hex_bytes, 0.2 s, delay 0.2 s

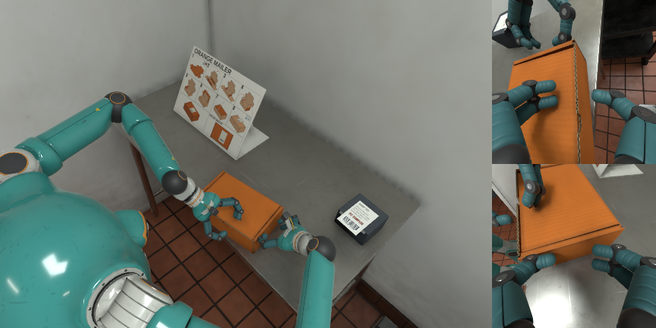R 96 902 540, -44 64 63, 80 -3 60, 48, tips 0 -34 130, 12 32 130, -12 32 131. L -24 898 548, 70 69 -18, -60 43 -67, 46, tips 0 33 130, 12 -32 131, -12 -30 129. Base. Camera 972, 1 74 67, 100 -2 0

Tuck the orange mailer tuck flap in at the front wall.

8168027BD800800800BB880087D8018007707FF8007687FE8297E47CE800800800A1C8008008008008008008007F480E800800800
